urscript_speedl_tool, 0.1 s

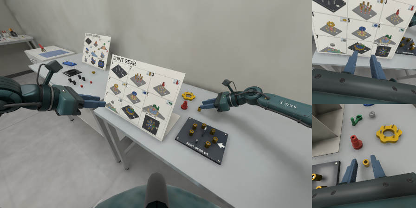R 259 394 467, -68 60 43, 54 0 84, 34. L -206 252 317, 55 57 61, 74 0 -67, 32. Base. Camera 1296, 0 64 77, 100 0 0

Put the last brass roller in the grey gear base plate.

speedl(in_tool([0.000, 0.000, 0.000, 0.00, 0.00, 0.00]), a=5) # right
rq_move(177) # right
speedl(in_tool([0.000, 0.000, 0.000, 0.00, 0.00, 0.00]), a=5) # left
rq_move(181) # left
set_base([0.000, 0.000, 0.00])
